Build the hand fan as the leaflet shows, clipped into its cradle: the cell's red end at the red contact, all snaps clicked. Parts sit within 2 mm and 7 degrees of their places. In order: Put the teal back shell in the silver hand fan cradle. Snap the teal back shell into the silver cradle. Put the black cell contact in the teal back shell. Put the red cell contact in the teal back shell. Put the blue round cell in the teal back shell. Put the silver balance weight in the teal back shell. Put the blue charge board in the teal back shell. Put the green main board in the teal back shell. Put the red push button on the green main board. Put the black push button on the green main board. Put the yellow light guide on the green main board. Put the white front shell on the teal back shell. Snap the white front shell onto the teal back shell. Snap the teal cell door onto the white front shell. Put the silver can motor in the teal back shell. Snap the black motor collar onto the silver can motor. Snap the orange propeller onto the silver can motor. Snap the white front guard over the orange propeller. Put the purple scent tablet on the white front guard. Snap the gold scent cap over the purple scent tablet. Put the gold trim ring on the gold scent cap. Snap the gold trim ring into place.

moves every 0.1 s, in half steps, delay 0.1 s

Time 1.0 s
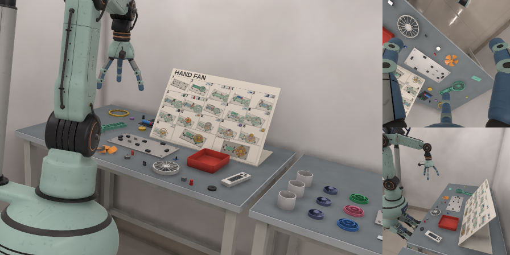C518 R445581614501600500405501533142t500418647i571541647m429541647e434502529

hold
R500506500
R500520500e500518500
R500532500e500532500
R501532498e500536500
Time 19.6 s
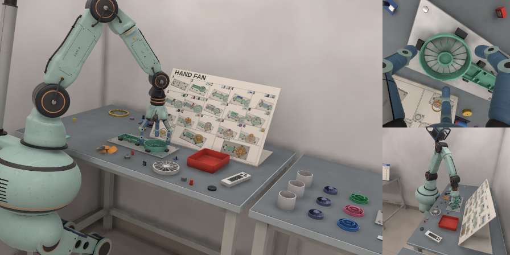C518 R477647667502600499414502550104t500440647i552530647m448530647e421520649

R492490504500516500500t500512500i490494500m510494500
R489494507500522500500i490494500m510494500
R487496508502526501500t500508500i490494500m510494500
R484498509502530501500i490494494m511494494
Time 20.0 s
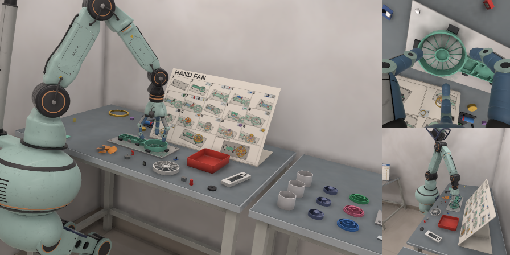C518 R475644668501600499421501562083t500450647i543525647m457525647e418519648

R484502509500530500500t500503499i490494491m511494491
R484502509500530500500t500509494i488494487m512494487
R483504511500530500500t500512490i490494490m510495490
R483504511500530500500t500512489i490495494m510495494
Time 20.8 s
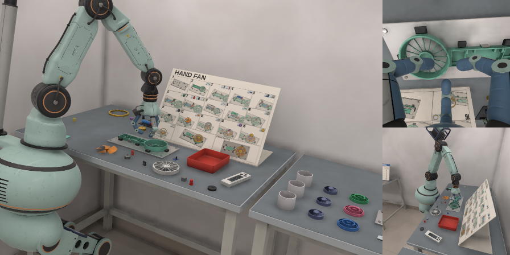C518 R468646672500600500457501590037t500472633i522513633m478513633e415518649

R481510510500530500500t500496501i496498498m504498498
R483510511500530500500t500503500i499500500m500500499
R484510509500530500500
R484512509502528501500i501501501m499501501
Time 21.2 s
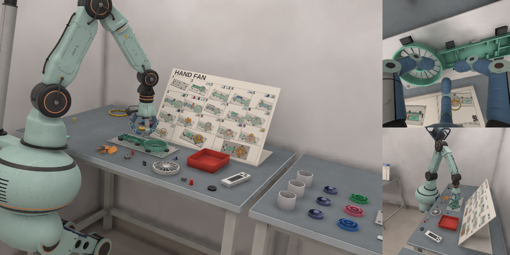C518 R464648674501600499478501598032t500472633i519511632m480512632e414518650

R487512508502526501500
R489514507500522500500i501500500
R494514504500516500500
R497514503500510500500
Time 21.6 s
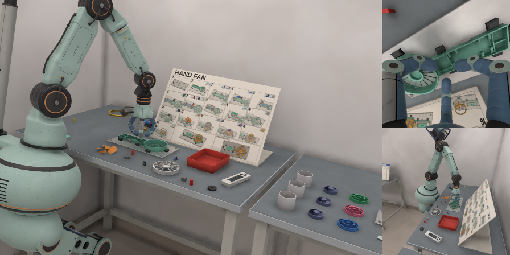C518 R461651676501600500496500600032t500476633i520512633m479512633e415518651

R497508501
hold
hold
R500500500t500502499i497499499m503498499
Rt500506497i491495495m508495495
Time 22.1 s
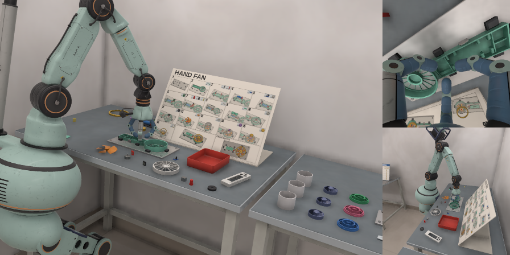C518 R461652676501600500499500600032t500476633i521512633m479512633e416519652

R500504500t500503499i496498498m504497498
R500508500t500507497i491494495m509494495
R500510500t500498502i504502503m496502503
R500510500
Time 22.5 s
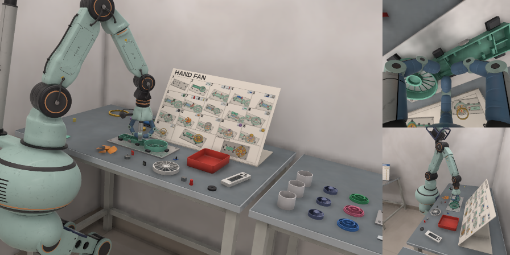C518 R461653676501600500499500600016t500482630i513508629m487508629e416519652

R500508500
R500510500
R500510500
R500512500
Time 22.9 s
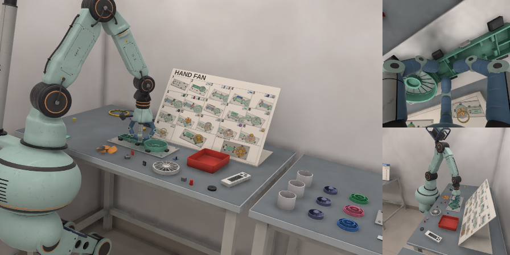C518 R461655676501600500499500600026t500479632i519511633m482511632e417520653

R500516500
R500518500t500499502
R499520502
Rt500498504m498500504
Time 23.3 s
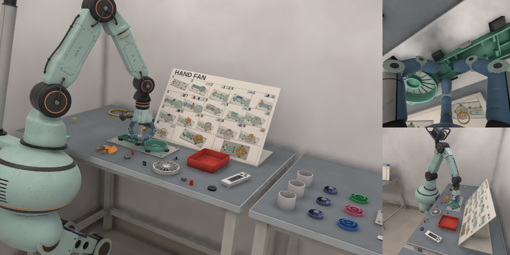C518 R461655676501600500499500600026t500479630i519511633m482511630e418520653

R500520500t500498503i499500499m498501503
Rt500502501i495497497m503498500
Rt500505499i490494494m507495497
Rt500508497i487492491m511493494
Rt500507499i490494494
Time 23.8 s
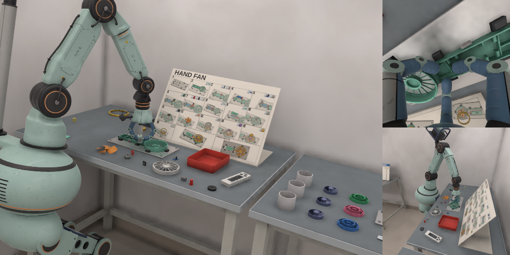C518 R461656676502600500499500600021t500481629i515509630m483511629e418521654

R497512503501500503500t500503502i497499499m504497500
Rt500498505i504503504m498501504
Rt500491508i512508508m490506508
R499506502t500489508m488507507
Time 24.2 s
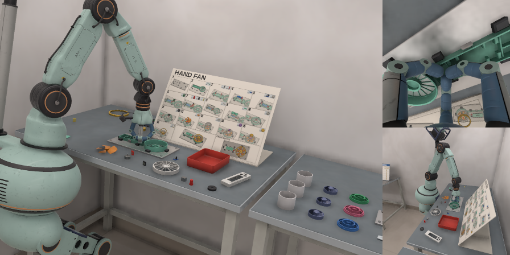C518 R461657676501600499499501600005t500486626i507504626m491505626e419521654

R497504501t500488509i509505505m487508508
R498506499t500487508m487508507
Rt500487508i502501500m488509507
R500500500500500500500t500486509m487510508
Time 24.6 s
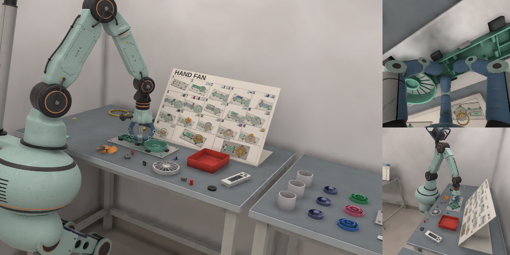C518 R461656677501600500499500600019t500483629i518511633m486507629e418521654

Rt500485509m485511508
Rt500484509m484512508
Rm483514507
Rt500483509m482515508
R501502496t500482509m481516508
R502496494502502501500t500480509m480517508
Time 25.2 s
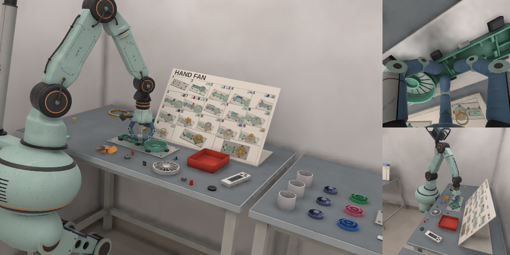C518 R461656677501600499498501600020t500483630i519511632m486506630e418521654

R502490494504504501500t500479509m479518508
R502482494t500478509m478519508
R499478491t500482506m483514505
R501476498t500499500m504496498
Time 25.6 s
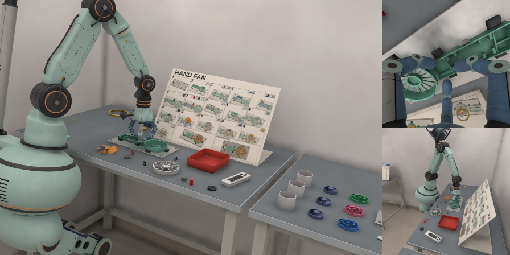C518 R461653676500600500500500600044t500467638i519511632m470520637e417519652

R500474500t500513495m513489495
R500484500t500516494m515488495
Rt500512495
Rm505496498
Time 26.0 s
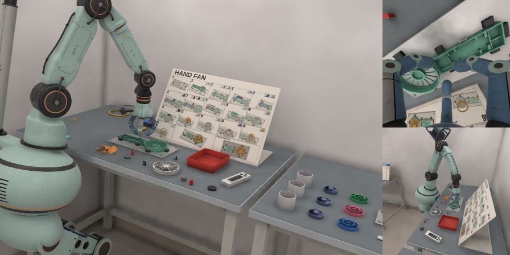C518 R461649676500600501500499600035t500473635i519511632m476515634e414517650

hold
R500496494500498500500
R504488478500494500500
R509484458500490500500t500500499i499499499m501499499
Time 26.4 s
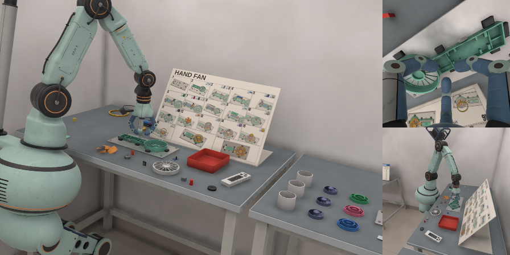C518 R461649675500600501500499600028t500478633i519511632m481511632e413517650

R514486433498486499500t500504497i494496496m506496496
R517490411498480499500t500501499i498499499m502499499
R523494396500478500500t500506497i492495496m508496496
R523500389498476499500t500499501i501500501m499501501
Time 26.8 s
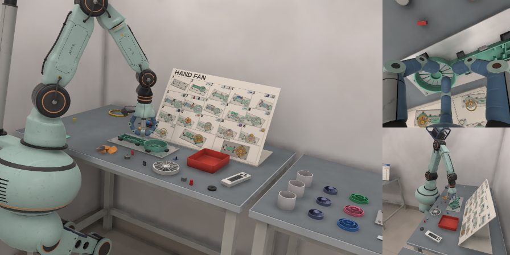C518 R464646662500600500489500599021t500480631i516509630m484509630e412515645

R523506389498476499500t500499502i502501503m497501503
R522510393498478499500i504503503
R521512401498478499500
R517516419496482499500m499501500
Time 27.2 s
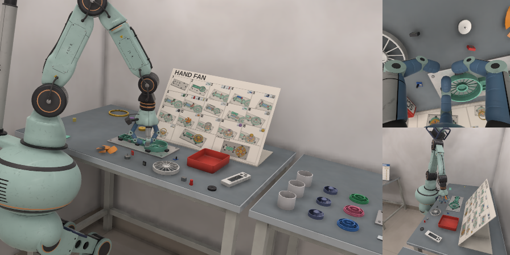C518 R469646638500600501472499596023t500480632i517509632m483509632e415515639

R510520442496488499500
R507518464498492499500
R504510484
R501504496498498499500
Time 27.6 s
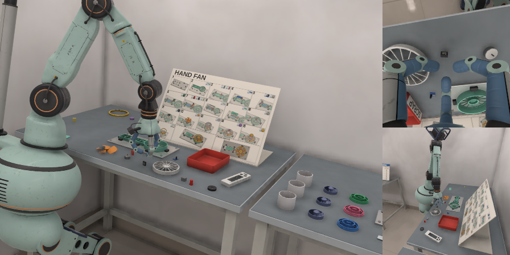C518 R471650625500600500462500593025t500479633i517510632m482510632e421517635

hold
hold
R500510500500506500500
R502520501500512500500
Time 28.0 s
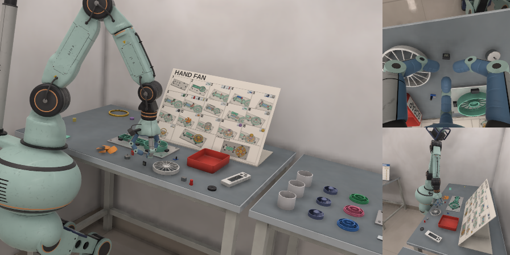C518 R471650624500600500461500592025t500479633i517510632m482510632e421517635

R502522501500510500500
R500520500500506500500
R500516500
R500512500
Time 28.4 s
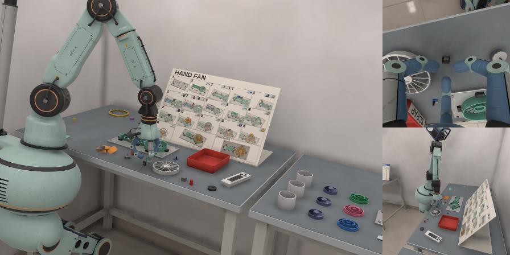C518 R471655624500600500468500595025t500479633i517510632m482510632e425519635

R500508500
hold
R500502500
Rt500506500i496497500m504498500
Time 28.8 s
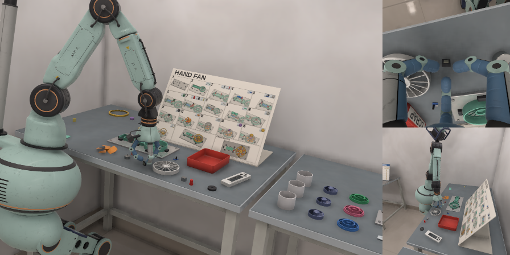C518 R471657625500600500468500595025t500479633i517510632m482510632e427520636

hold
Rm504498500
Rt500504500i496498500m504498500
Rt500501499i498499499m502499499
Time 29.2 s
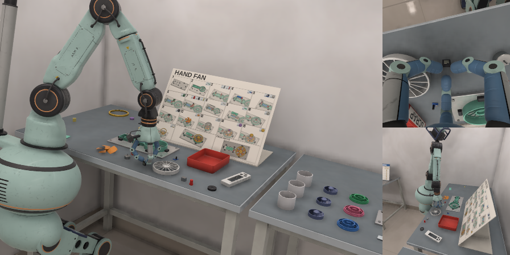C518 R471657625500600500468500595016t500485633i514508633m486508632e427520636

hold
Ri498498498
Rt500503498i497497498m501499499
Rt500503499
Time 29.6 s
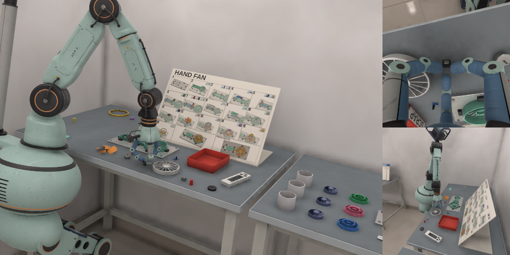C518 R471657625500600500468500595014t500484633i513509633m488507631e427520636

hold
hold
R500498500
R500494500
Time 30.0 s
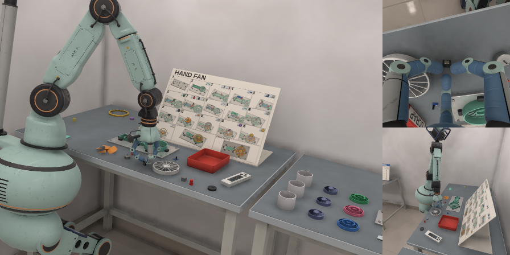C518 R471657625500600500468500595013t500485633i513509633m488507631e427520636

R500488500
R500484500
R500482500
R500482500
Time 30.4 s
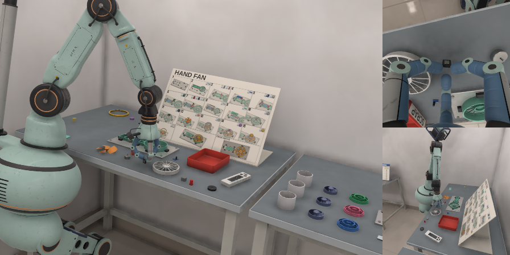C518 R471654625500600500468500595013t500485633i513509633m488507631e425519636

R501486498
R500490500
Ri498496498
hold
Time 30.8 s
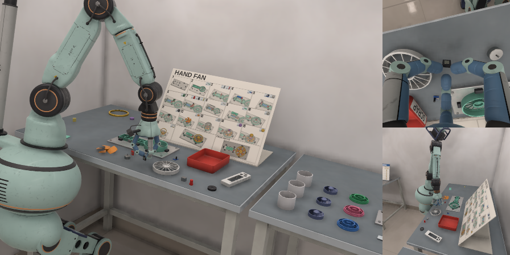C518 R471651624500600500468500595013t500485633i513509633m488507631e422517635

hold
R497492508499506502500
R491486518500514500500
R486486533500522500500
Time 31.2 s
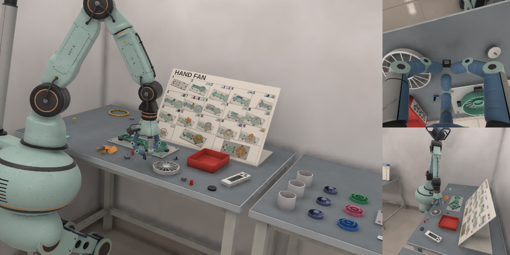C518 R471650626500600500471500596013t500485633i513509633m488507631e422517636

R480488544500528500500
R477490551498534499500
R474492559498536499500
R474494561500536500500
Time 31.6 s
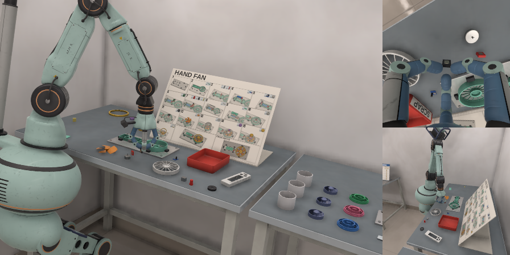C518 R467648635501600498493502600013t500485633i513509633m488507631e415515638

R474494561502538501500
R473496563502538501500
R472498564500538500500
R473498563500538500500
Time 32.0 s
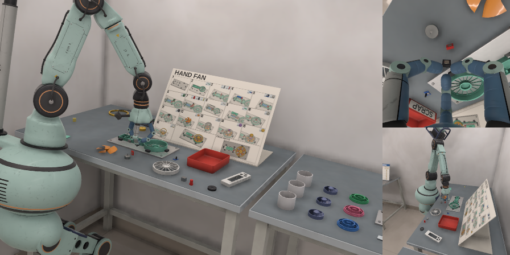C518 R461647649501600498520502598013t500485633i513509633m488507631e410514641

R472498564500538500500
R472500564500538500500
R472500564503538499500
R473502563503536499500
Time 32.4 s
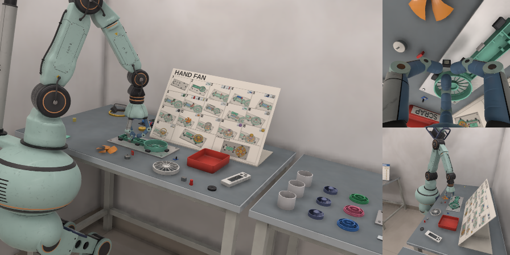C518 R455647663501600497547502588013t500485633i513509633m488507631e407514644

R473502563500538500500
R476504561500538500500
R476506560503538499500
R478508549503534499500
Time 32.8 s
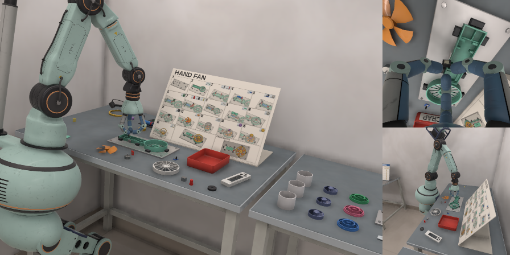C518 R450647676501600496570502572013t500485633i513509633m488507631e406514648

R482510543500530500500
R487512531500522500500
R491512520502512501500
R497508509502506501500
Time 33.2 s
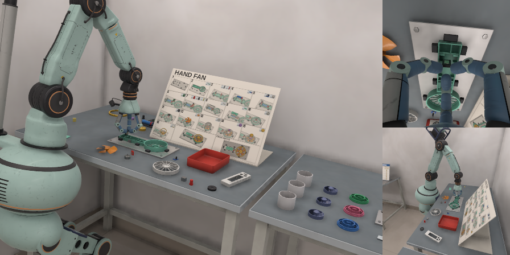C518 R446650685501600496582501557013t500485633i513509633m488507631e407516652

hold
R500500500
hold
hold
R500504500
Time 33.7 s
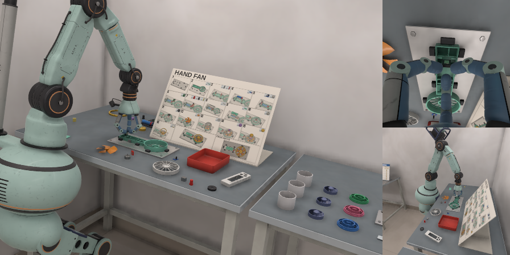C518 R446650685501600497583501555013t500485633i513509633m488507631e408517653

R500508500499500497500
R498512499
R497512501
R500510500
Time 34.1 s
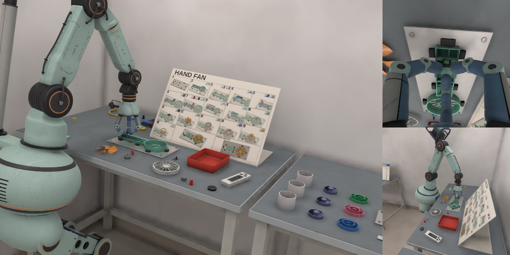C518 R446652685502600496583500555013t500485633i513509633m488507631e409517654

R500510500
R500508500
hold
R500502500
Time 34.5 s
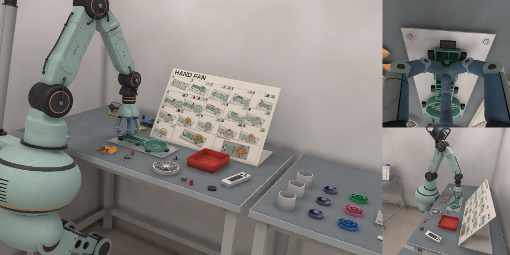C518 R446654685502600496583500555013t500485633i513509633m488507631e410518655

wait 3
Rt500501499i499498499
Rt500500501i499500500
Rt500498500i502501500m498501500
Rt500496500i504502500m496502500
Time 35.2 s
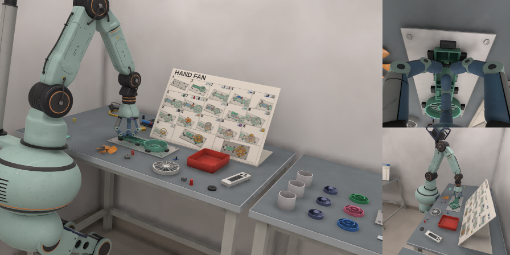C518 R446654685502600496583500555013t500485634i513509633m488507631e410518655

Rm497502500
Rt500497500m497502501
Rt500499499i501500500
Rm498501501
R500498500m499501501
